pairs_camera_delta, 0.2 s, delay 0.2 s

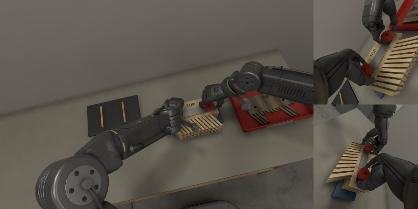R 197 7 748, 13 43 89, -99 1 14, 25, tips 14 13 104, 14 65 105, 6 37 57, -8 35 50, -18 35 45. L 82 36 751, 11 44 89, -21 89 -42, 26, tips 13 -12 105, 12 -66 105, 5 -37 61, -8 -33 54, -18 -33 49. Base. Camera 814, -11 -43 -90

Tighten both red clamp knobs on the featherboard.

R: position x=-1 y=-1 z=+1 rotation rx=-4.8 ry=-18.4 rz=-37.0 grip=-13 thumb thumb_x=+0 thumb_y=+12 thumb_z=-1 index index_x=+0 index_y=-12 index_z=-2 middle middle_x=+0 middle_y=+0 middle_z=+4 ring ring_x=-1 ring_y=-1 ring_z=+4 little little_x=+1 little_y=-2 little_z=+4 | L: position x=-2 y=-4 z=+0 rotation rx=-3.7 ry=-18.1 rz=-38.1 grip=-11 thumb thumb_x=+0 thumb_y=-6 thumb_z=+0 index index_x=+1 index_y=+6 index_z=-1 middle middle_x=+0 middle_y=+0 middle_z=+1 ring ring_x=+0 ring_y=-1 ring_z=+2 little little_x=+0 little_y=+0 little_z=+0 | base forward=+0 left=+0 turn_left=+0.0
